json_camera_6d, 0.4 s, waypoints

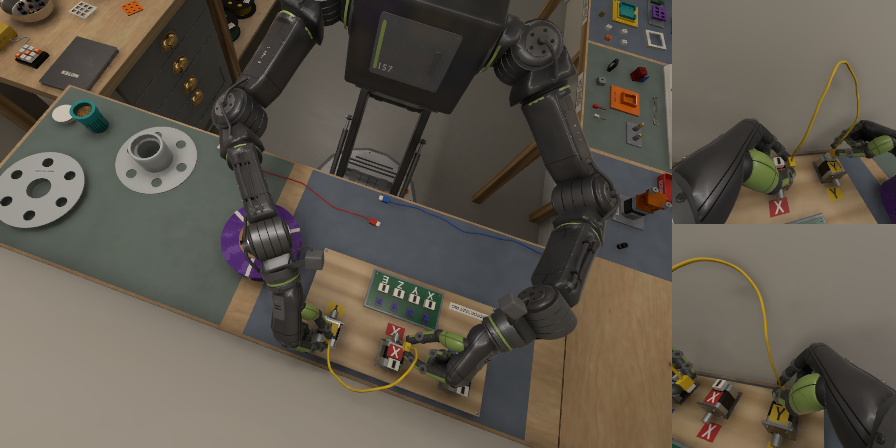R -21 217 579, 60 54 59, -37 84 -39, 0, tips 17 38 124, 16 56 126, 7 44 68, -10 41 60, -22 40 54. L 136 226 553, -77 1 64, 26 -91 33, 3, tips 14 -33 124, 16 -58 126, 6 -45 63, -10 -43 56, -22 -42 51. Base. Camera 717, 7 -34 -94
{"right": {"position": [-0.021, 0.217, 0.579], "rotation": [0.708, -0.019, -0.706, -0.368, 0.843, -0.392], "gripper": 0.000, "thumb": [0.017, 0.038, 0.124], "index": [0.016, 0.056, 0.126], "middle": [0.007, 0.044, 0.068], "ring": [-0.010, 0.041, 0.060], "little": [-0.022, 0.040, 0.054]}, "left": {"position": [0.136, 0.226, 0.553], "rotation": [-0.582, -0.419, -0.697, 0.259, -0.908, 0.329], "gripper": 0.003, "thumb": [0.014, -0.033, 0.124], "index": [0.016, -0.058, 0.126], "middle": [0.006, -0.045, 0.063], "ring": [-0.010, -0.043, 0.056], "little": [-0.022, -0.042, 0.051]}, "base": [0.000, 0.000, 0.000]}

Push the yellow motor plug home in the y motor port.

{"right": {"position": [-0.022, 0.219, 0.585], "rotation": [0.709, -0.018, -0.705, -0.368, 0.844, -0.391], "gripper": 0.000, "thumb": [0.016, 0.044, 0.122], "index": [0.017, 0.049, 0.123], "middle": [0.006, 0.044, 0.068], "ring": [-0.010, 0.041, 0.060], "little": [-0.022, 0.040, 0.054]}, "left": {"position": [0.136, 0.225, 0.553], "rotation": [-0.582, -0.419, -0.697, 0.259, -0.908, 0.329], "gripper": 0.000, "thumb": [0.015, -0.046, 0.120], "index": [0.018, -0.044, 0.121], "middle": [0.006, -0.045, 0.063], "ring": [-0.011, -0.044, 0.055], "little": [-0.021, -0.041, 0.052]}, "base": [0.000, 0.000, 0.000]}
